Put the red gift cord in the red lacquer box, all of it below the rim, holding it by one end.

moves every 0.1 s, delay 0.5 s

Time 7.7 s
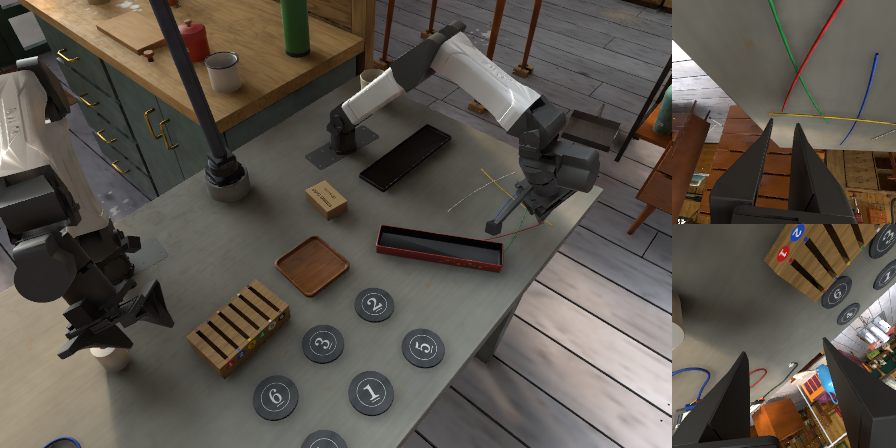C548 R426663338547581464588459522075 L604686419549584524456500590023

hold
hold
L498515503501500502483
hold
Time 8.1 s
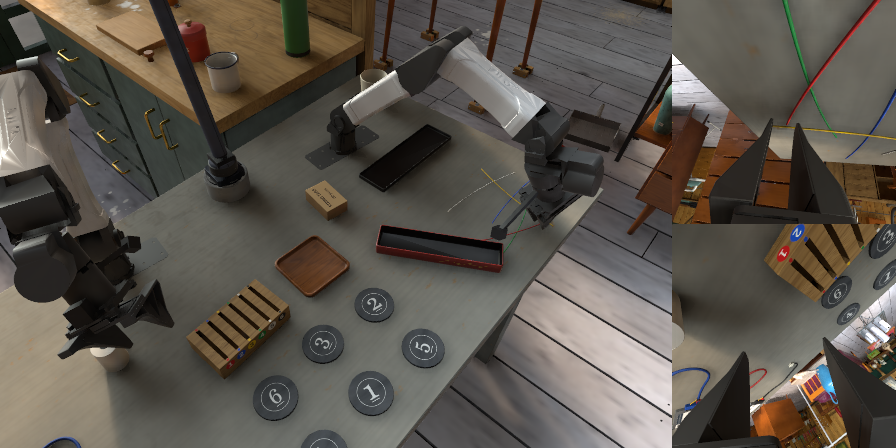C548 R426663338547581464588459522075 L607689418549584522456503590023

hold
hold
hold
hold
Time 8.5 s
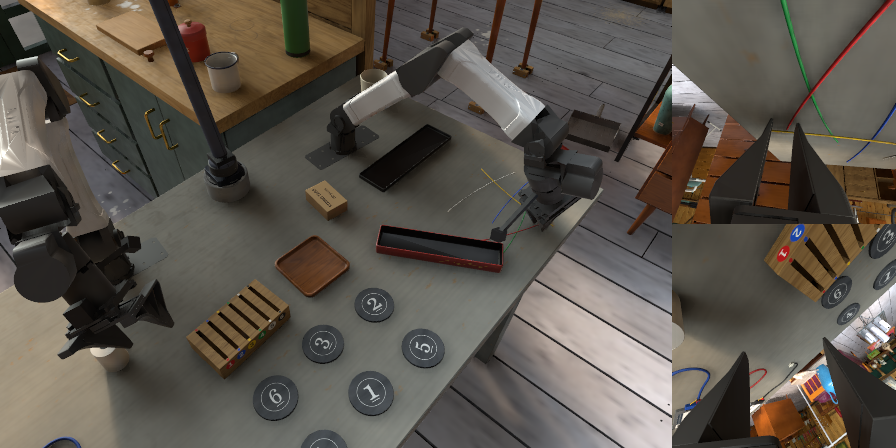C548 R426663338547581464588459522075 L607689418549584522456503590018

L498510503
L500503503
L502496504
L506489505
L512483505
L515478505
L516473506
L516469506
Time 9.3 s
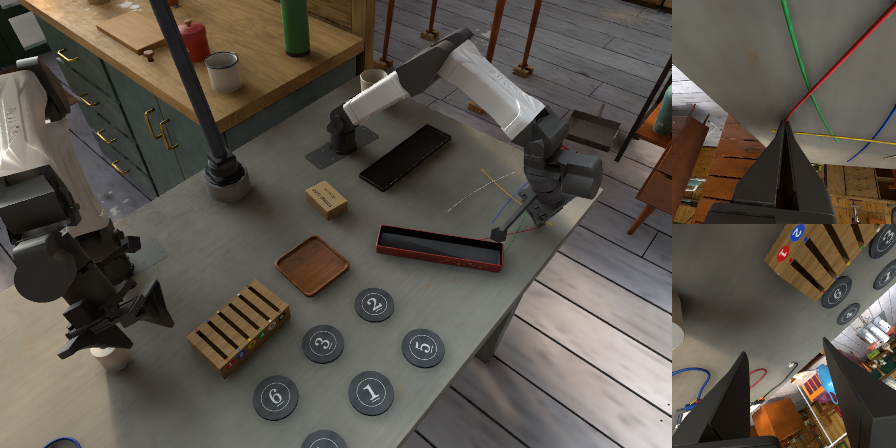C548 R426663338547581464588459522075 L606689419549584523456501590002

L513464505499502501500
L508458502499505501500
L496452497497510500500
L482450491495516498500
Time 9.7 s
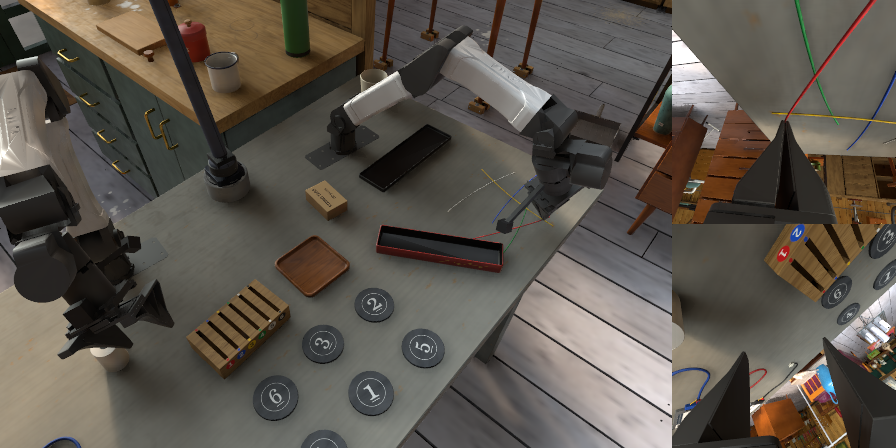C548 R426663338547581464588459522075 L610682420548585523456501590002

L467457486493519497500
L453461479492522495500
L444469470491522494500
L440478467490522494500
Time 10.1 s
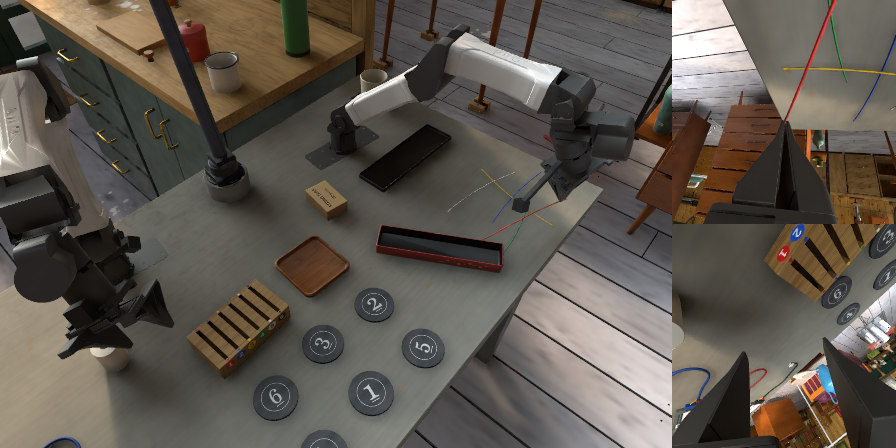C548 R426663338547581464588459522075 L614666421551584518460504592002

L439490466491521495500
L440498468492520495500
L445503471493518496500
L451503474494516496500
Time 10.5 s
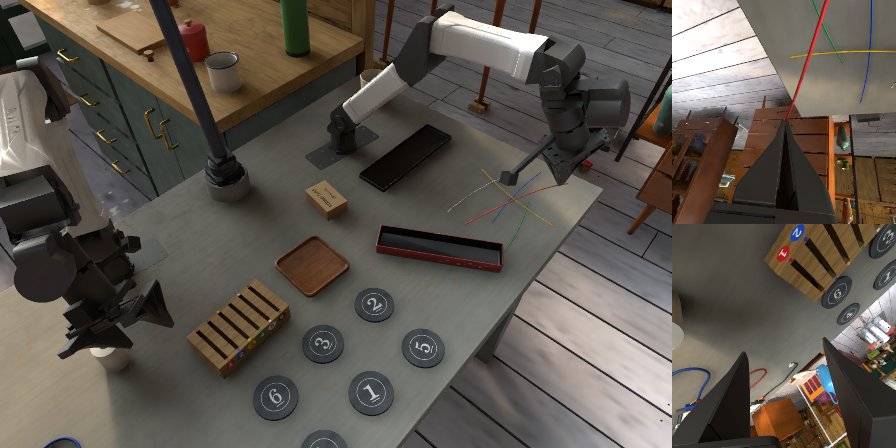C548 R426663338547581464588459522075 L603656416554584503479511597002

L462502479495513497500
L472501484496510497500
L482500490
hold
